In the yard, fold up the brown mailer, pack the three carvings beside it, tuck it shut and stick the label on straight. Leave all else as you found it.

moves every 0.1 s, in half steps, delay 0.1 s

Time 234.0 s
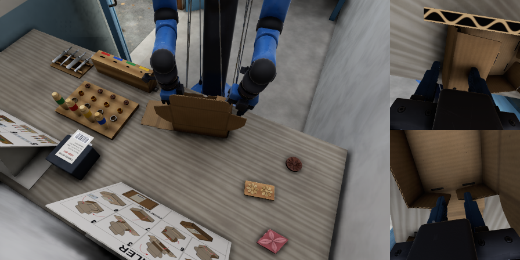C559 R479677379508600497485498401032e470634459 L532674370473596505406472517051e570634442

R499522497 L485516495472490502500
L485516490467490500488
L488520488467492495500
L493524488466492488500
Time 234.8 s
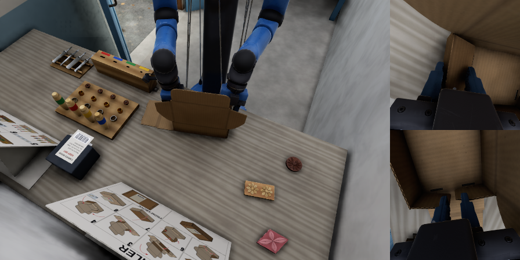C559 R479678379508600495485496401022e470634460 L528682368483590461402489517040e575636460

L501532489476498491500
L507532490485500499490
L512522493493500501500
R499516497 L514510493498500499486
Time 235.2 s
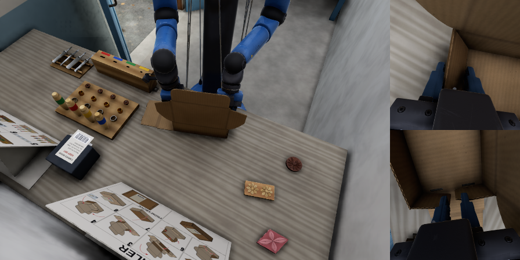C559 R479678379508600495485496401022e470634460 L528687366490582444401500517034e578635465

L512504494
L509504495500498500469
hold
hold
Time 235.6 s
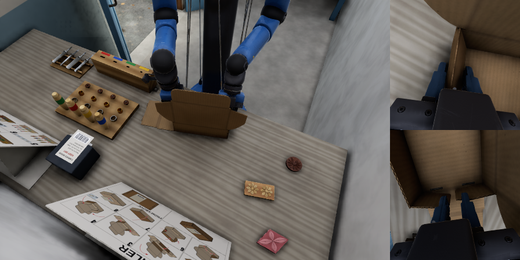C559 R479678379508600495485496401023e470634460 L529688366489582444402499517028e579635466

hold
hold
L496510498
L496516498
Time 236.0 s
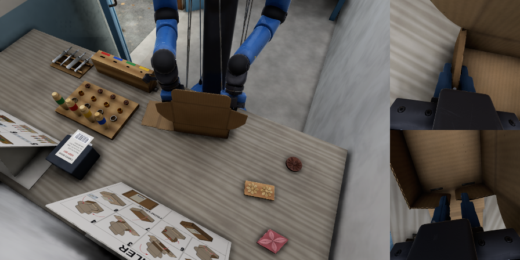C559 R479678379507600495484496401023e470634460 L531688366490582444401499517015e579635466

R500516500503500499500 L496524498
L496528498501500498500
L496530498
hold
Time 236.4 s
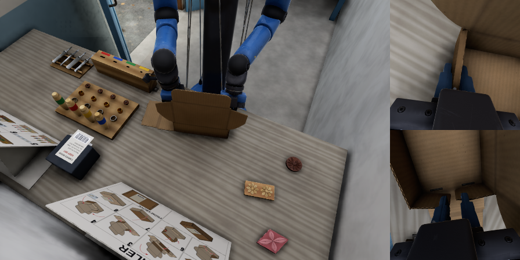C559 R479678379507600494484495401023e470634460 L531689366490581443401499517014e579635466

hold
R498516499
hold
L494528499503500499507
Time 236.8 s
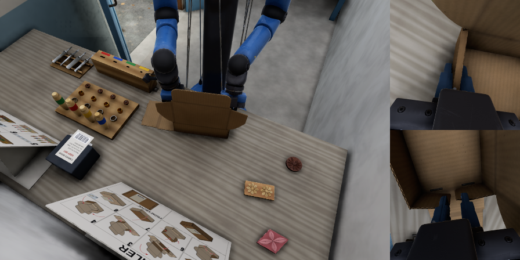C559 R479678379507600494484495401023e470634460 L531689366490581443401500517013e579635466

hold
L494530499
hold
L493530497503500499507
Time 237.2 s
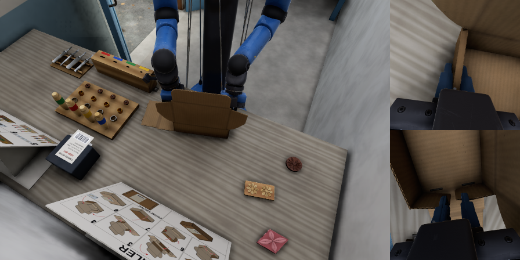C559 R479678379508600494484496401023e470634460 L531689366490581443401500517014e579635466

L493526497
hold
hold
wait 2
R491506500 L495518491497500501510
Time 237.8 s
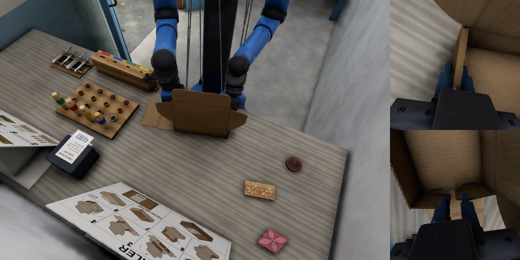C559 R479678379508600494484496401022e470634460 L531690366490583445401500517015e579635466

R480494504503504499478 L499514488497500501503
R470482508504520500500 L499512488
R465474518506538501500
R470480543506552501500
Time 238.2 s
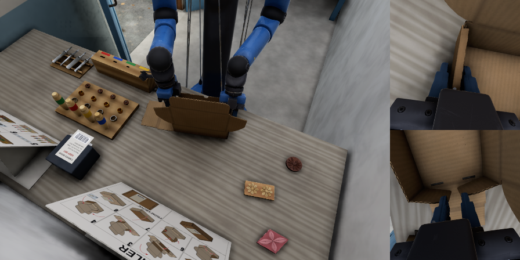C559 R475676380507600495478497403016e469634460 L531690366490583445401499517025e578636465

R472496567506560501500
R464510567506562501500
R447518555505564503500
R432524536505564503500
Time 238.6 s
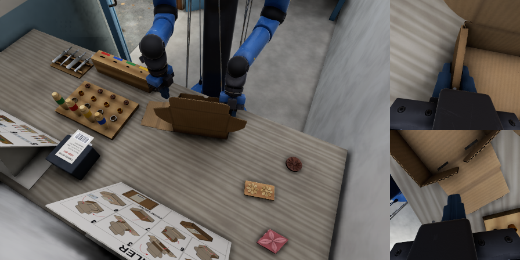C559 R468674393506600497439501421000e468636471 L531690365490583445401499517018e578636465

R423526516505564503500
R423524494505564503500
R429522473505564503500
R442520450503564504500
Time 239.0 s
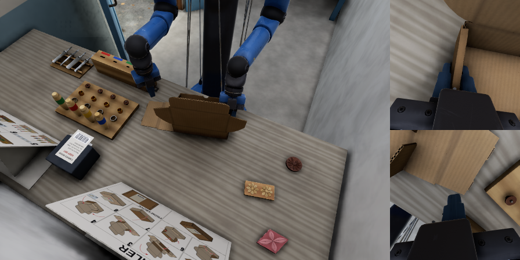C559 R452679397503600498408502460000e468636474 L531690365490583445401499517018e578636465

R457522437503562504500
R476536453503554504500
R489546477502544505500
R499532493501526503500
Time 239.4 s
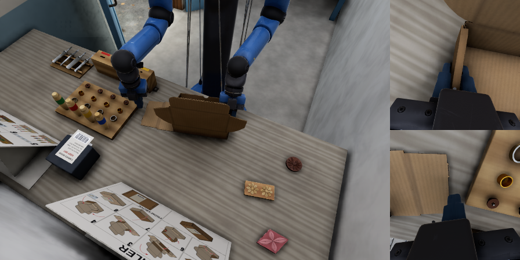C559 R442685387501600500400501506000e464634463 L531690365490583445401500517018e579635465

R502510496
hold
hold
hold
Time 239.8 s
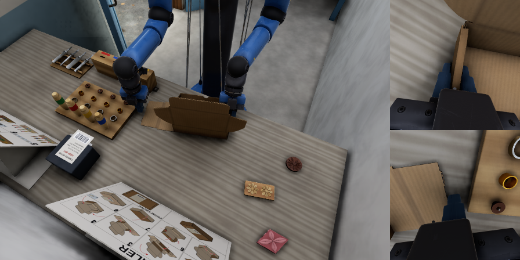C559 R441689386500600500402500517000e464634462 L531690365490583445401500517018e578636465

hold
R502502496
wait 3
R497512496
R495522496500502500500
R498520495
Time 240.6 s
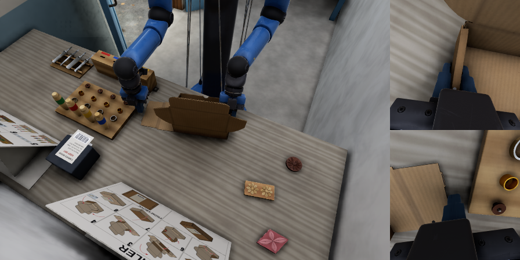C559 R441690386500600500401500517000e464634462 L531690365490583445401499517018e578636465

R502514496
R506508496
R510502498
R515504496
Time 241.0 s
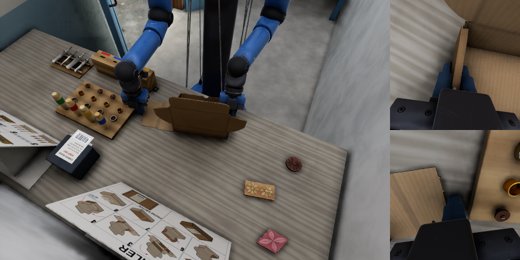C559 R441693385500600500402500518000e464634461 L531690365490583445401499517018e578635465

R516502494
R511500496
R508496497
R508490497
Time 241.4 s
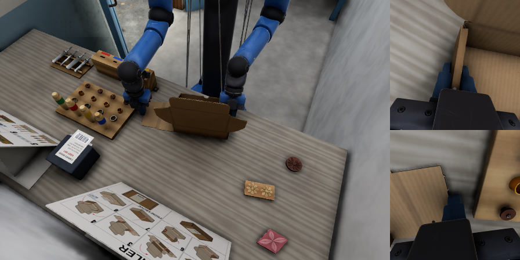C559 R443693385499600500402499518000e465634462 L531690365490583445401500517018e578636465

R511486496
R512480497
R515474496
R518472495
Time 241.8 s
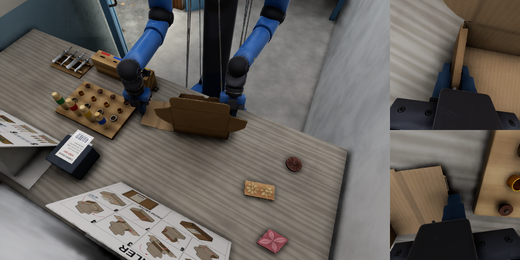C559 R444690385499600500402499518000e465634462 L531690365490583445401499517018e578636465

R520472494
R523474493499500493500
R528476493498500486500
R535484492495500478500
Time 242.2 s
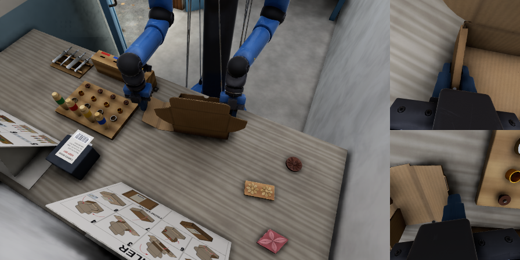C559 R447683384500600500402500518000e465634461 L531690365490583445401500517018e578635465

R542494491495500473500
R544506492496500471500
R537516491497500474500
R526516492498500481500
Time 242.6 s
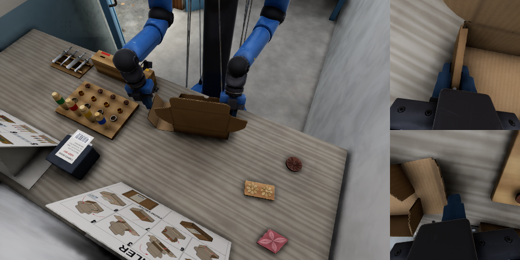C559 R454681383518598497403518517000e464634461 L531690365490583445401499517018e578636465

R513516495498500490512
R503508499498500495500
R496496498499500497518
R498486499
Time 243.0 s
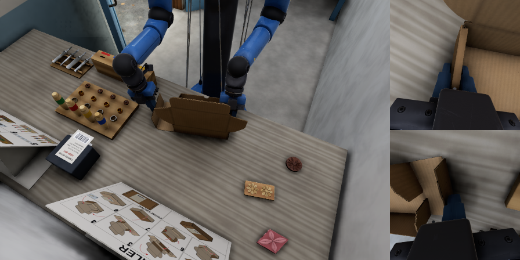C559 R457683383527596495405527517000e464634461 L531690365490583445401500517018e578636465

R504480497500500500525
R511478496
R516476494500500500507
R526474492
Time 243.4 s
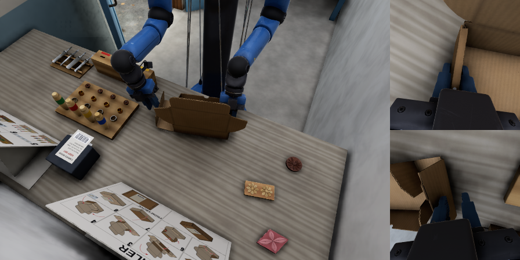C559 R458679382527596495405527517025e464634461 L531690365490583445401499517018e578636465

R535474492500500500509
R543478489
R547484489501500498508
R553492487
